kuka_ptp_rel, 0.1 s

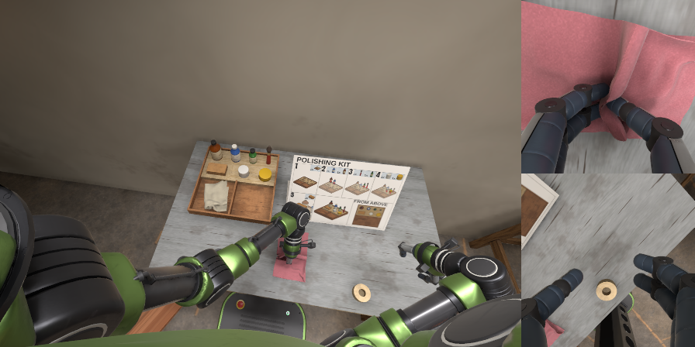R joints 54 -14 125 41 -105 88, 316 -430 219, 11 -16 -98, -69 -73 4, 53, tips 0 -36 146, 12 35 147, -12 35 147. L joints -40 11 64 28 -104 44, 336 -63 18, 0 0 -100, -100 -7 0, 0, tips 0 6 145, 12 -7 147, -12 -7 146. Torso joints 786. Base. Camera 100 9 977, 52 8 -85, 16 -99 0

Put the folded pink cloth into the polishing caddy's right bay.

; hold
